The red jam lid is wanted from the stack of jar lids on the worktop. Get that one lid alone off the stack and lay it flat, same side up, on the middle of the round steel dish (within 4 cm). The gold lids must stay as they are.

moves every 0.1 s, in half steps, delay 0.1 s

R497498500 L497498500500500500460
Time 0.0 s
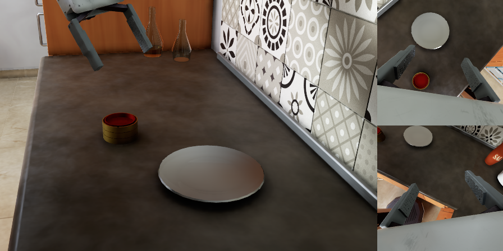C526 R448552335565563542571467438104e371524255 L473561442550579464431510428104e382508500

L498506513499498499460e503520511
L502518531497496500460e506546527
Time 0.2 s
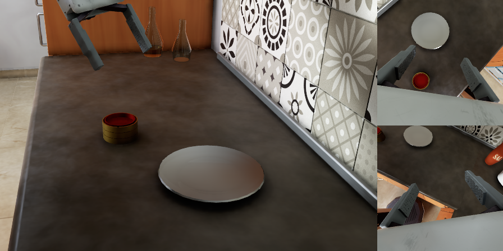C526 R448552335565563542571467438104e371524255 L473561442550579464432510428098e382508500

L503534555494492500460e507582543
L502546572492490500460e504612548
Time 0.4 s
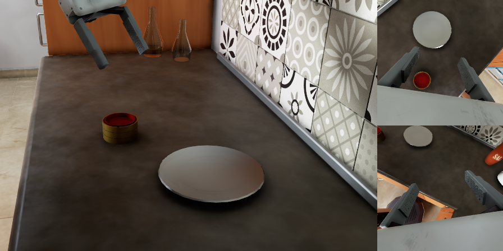C526 R448552334565563542571467438104e371524255 L474563446551578464433509427081e382513502

L495556576492488500460e499630545
L488566572493488501463e502636534
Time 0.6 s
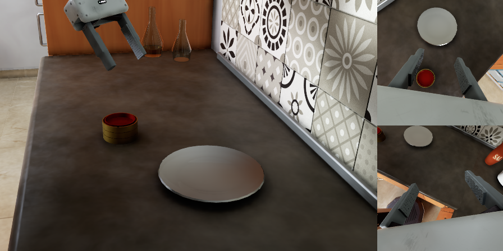C526 R448552335565563542571467438104e371524255 L474569453552577463435507424063e382524507

L484574559493488501500e491626520
L480582546494490503500
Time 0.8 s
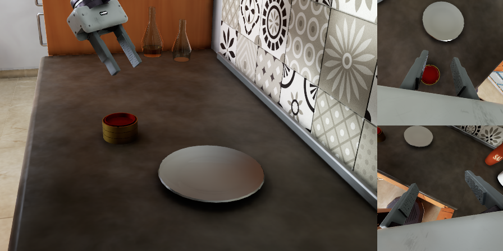C526 R448552335565563542572467438104e371524255 L473575461553576462439504421045e382538511

L481584535496490501500
L479578525497492500500
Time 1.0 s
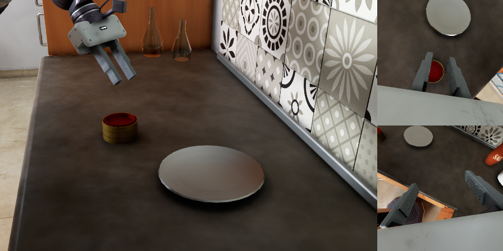C526 R448552335565563542572467438104e371524255 L471584465554575462441502419030e379549512

L484564515497494500500
L487548510
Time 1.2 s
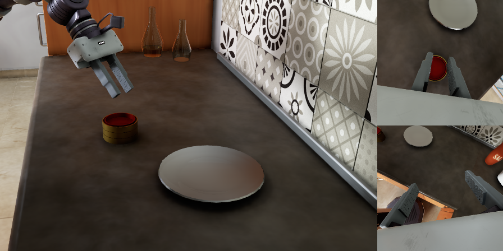C526 R448552335565563542571467438104e371524255 L470592467555574462443501418031e375556511

L491530505500498500500
hold
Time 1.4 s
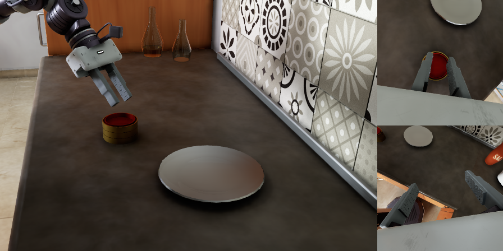C526 R448552335565563542571467438104e371524255 L469597468555574462444500417031e373560510

hold
L497498500
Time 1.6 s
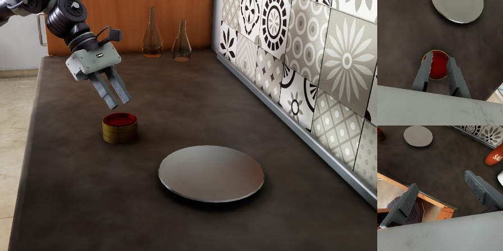C526 R448552335565563542571467438104e371524255 L469598468556574463444500417031e372561509

hold
L497502500
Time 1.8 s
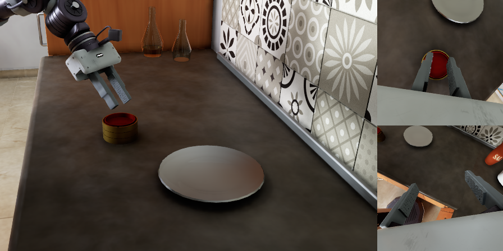C526 R448552335565563542571467438104e371524255 L469597468556574463444500417031e372561509

L497518500
L497534500
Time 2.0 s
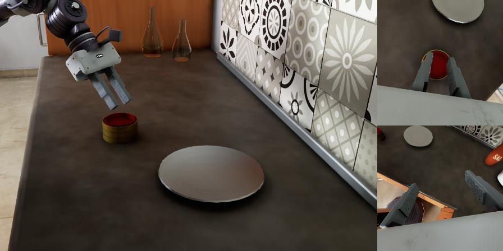C526 R448552335565563542571467438104e371524255 L469598468556574463444500417031e372561509

L499536501e502538496
L499528501e504538496
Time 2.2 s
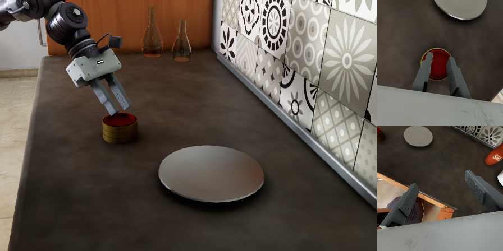C526 R448552335565563542571467438104e371524255 L469602468556574463444500417031e372564509

L497518500e506528497
L497510500500500500511e504514499
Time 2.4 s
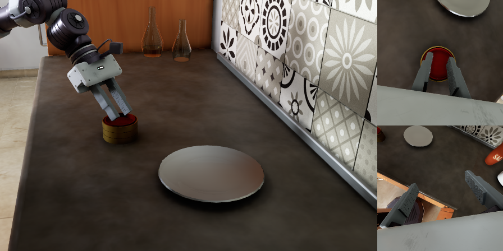C526 R448552335565563542571467438104e371524255 L469605468556574463444500417031e373568509

Le501508499
hold
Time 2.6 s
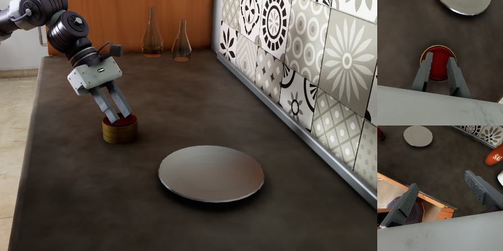C526 R448552335565563542571467438104e371524255 L469606468556574462444500417034e373570508

hold
hold
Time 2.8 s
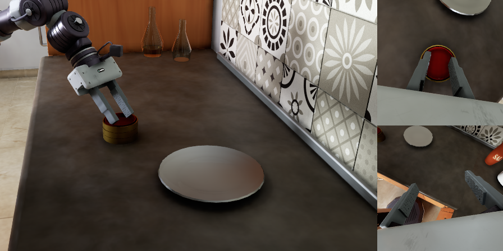C526 R448552335565563542571467438104e371523255 L469606468556574462444500417039e373570508

hold
hold
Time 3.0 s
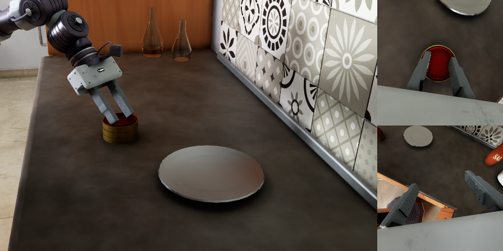C526 R448552335565563542571467438104e371524255 L469606468556574462444500417039e373570508

L497494500
L497488500
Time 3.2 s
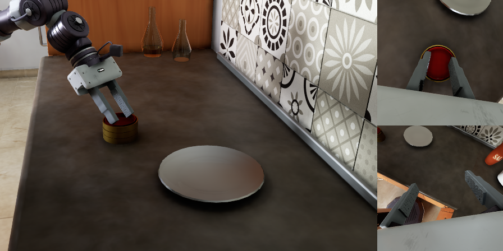C526 R448552335565563542571467438104e371524255 L469606468556574463444500417039e373570508

L497482500
L497476500
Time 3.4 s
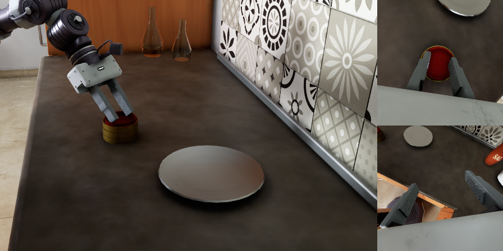C526 R448552335565563542571467438104e371524255 L469605468556574463444500417039e373569508

L499464499
L499456499
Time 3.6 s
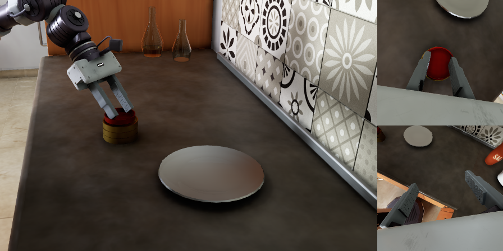C526 R448552335565563542571467438104e371524255 L469602468556574463444500417039e373568509

L497468497500500500500
hold
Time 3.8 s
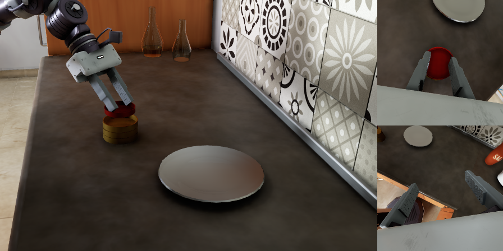C526 R448552335565563542571467438104e371524255 L469598468556574463444500417039e374564509

L497496500
hold
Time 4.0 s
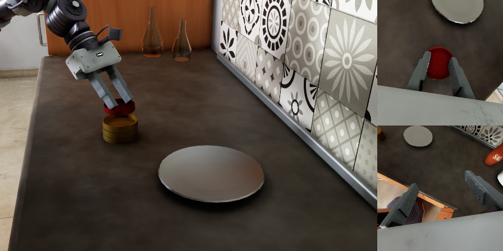C526 R448552335565563542571467438104e371524255 L469597468556574463444500417039e374563510

hold
hold
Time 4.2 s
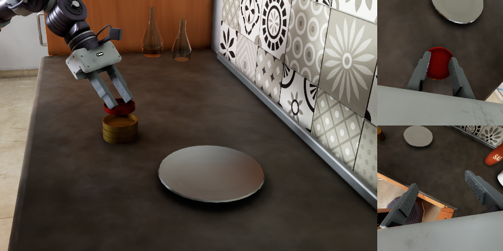C526 R448552335565563542571467438104e371524255 L469597468556574463444500417039e374563510

hold
L496498501
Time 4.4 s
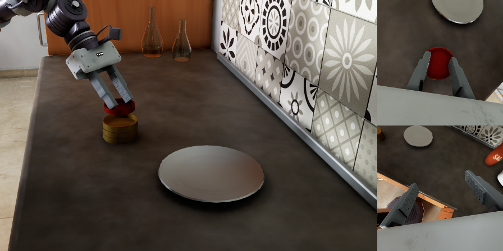C526 R448552335565563542571467438104e371524255 L469597468556574463444500417039e374563510

hold
hold
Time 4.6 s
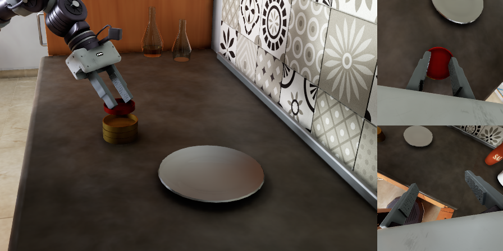C526 R448552335565563542571467438104e371524255 L468597468556574463444500417039e374563510

L496498498
hold
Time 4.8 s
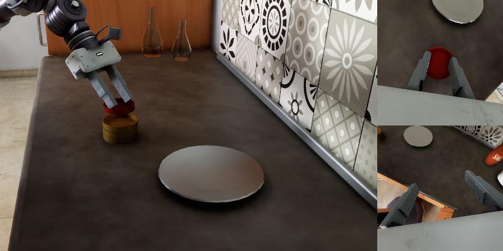C526 R448552335565563542571467438104e371524255 L468597468556574463444500417039e373563509

hold
hold
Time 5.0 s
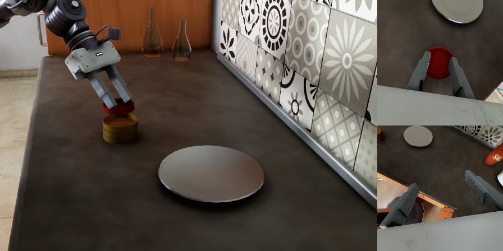C526 R448552335565563542571467438104e371524255 L468597468556574463444500417039e373563509

L527494485500498500500
L556492469500496500500
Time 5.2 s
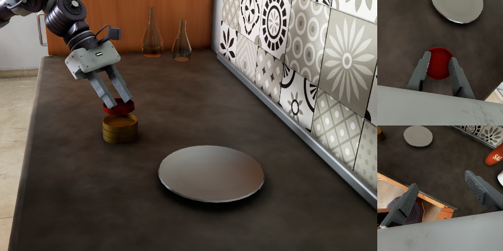C526 R448552335565563542571467438104e371524255 L469597468556574463445500417039e373563509

L582494450500494500500e612482529
L589496440500492500500e632480524
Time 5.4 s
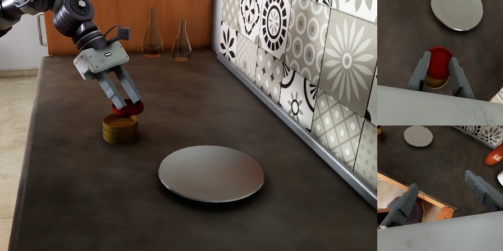C526 R447552335565563542571467438104e371523255 L476596464556574464446500416039e380561512

L591498430500492500500e640476514
L587498426501492499500e648470503
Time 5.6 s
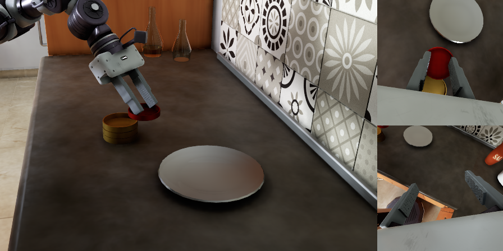C526 R448552335565563542571467438104e371524255 L485596458557574465448500415039e393559515

L584502423501492499500e645472487
L582504420501492499500e648476479
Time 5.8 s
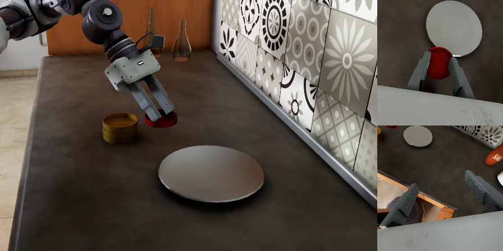C526 R448552335565563542571467438104e371524255 L495596451558575467450500413039e408556515

L580512419499492499500e642480464
L576516420499492499500e636488454
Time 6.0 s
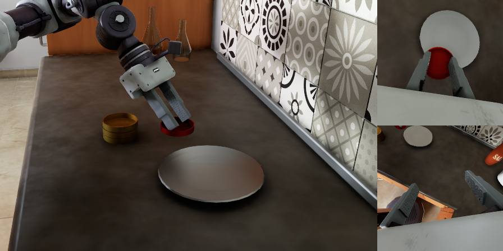C526 R448552335565563542571467438104e371524255 L503597442559575468452500412039e423554513

L564522428501492499500
L550526439501492499500
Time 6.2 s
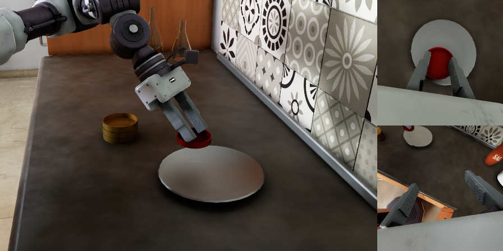C526 R448552335565563542571467438104e371523255 L511599434559575470455499411039e437552509

L532528456
L518526472500496497500
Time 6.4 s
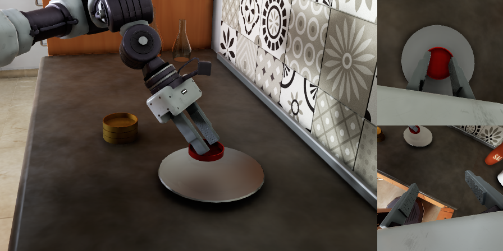C526 R448552335565563542571467438104e371523255 L516602429560575471457500410039e447552504

L506516489
L499504496500498500500
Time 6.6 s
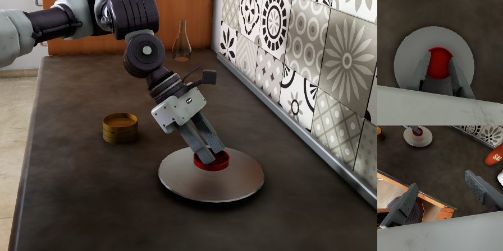C526 R448552335565563542571467438104e371523255 L518605426561574472458500409039e451552502

hold
hold
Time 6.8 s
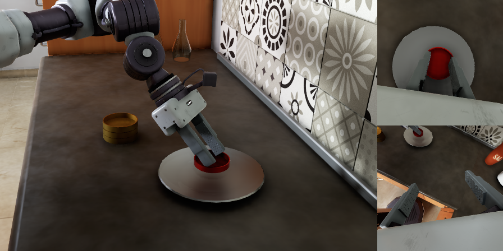C526 R448552335565563542571467438104e371523255 L518605426561574472459500409039e452552501

hold
L499512501
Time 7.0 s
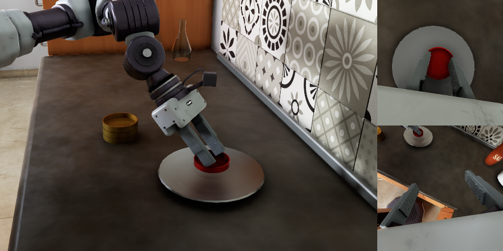C526 R448552335565563542571467438104e371523255 L518605426561575472459500409039e452552501

L499526501
L497530500
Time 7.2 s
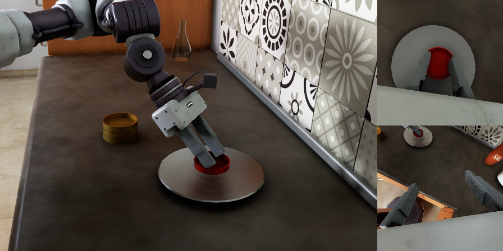C526 R448552335565563542571467438104e371523255 L518607426561575473459500409039e452552501

L497520500
L497510500
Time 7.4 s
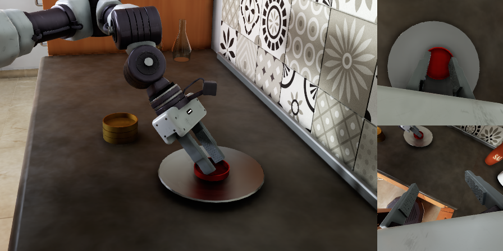C526 R448552335565563542571467438104e371523255 L518610426561575473459500409039e451552501

L497504500
hold
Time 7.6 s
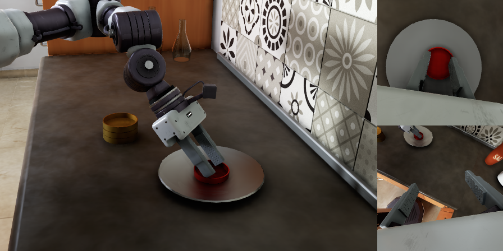C526 R448552335565563542571467438104e371523255 L518611426561575473459500409039e451553502

hold
L497498500500500500490
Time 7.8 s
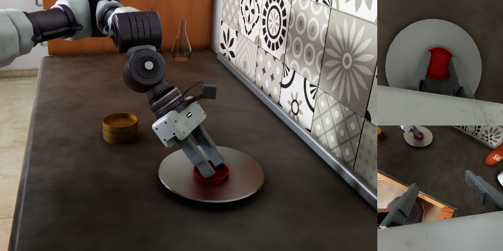C526 R448552335565563542571467438104e371523255 L518611426561574472459500409039e451553502

hold
hold
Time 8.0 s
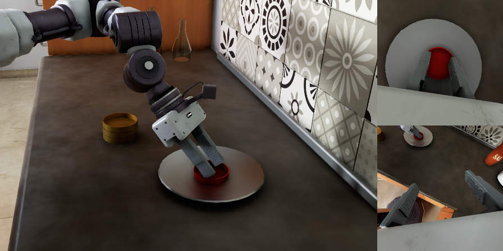C526 R448552335565563542571467438104e371523255 L518611426561575472459500409037e451553502

L497498497500500500497
L497496497
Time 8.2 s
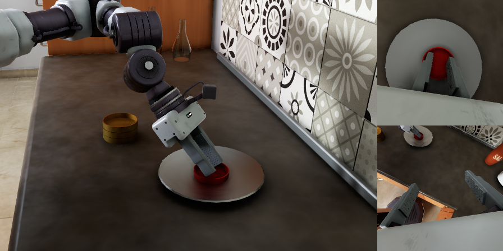C526 R448552335565563542571467438104e371523255 L518612426561575472459500409029e451553502

L499486499
L497472500
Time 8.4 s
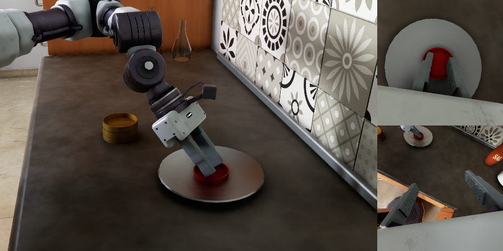C526 R448552335565563542571467438104e371523255 L518611426561575472459500409030e451553502

L490448501
L481428507500500500540
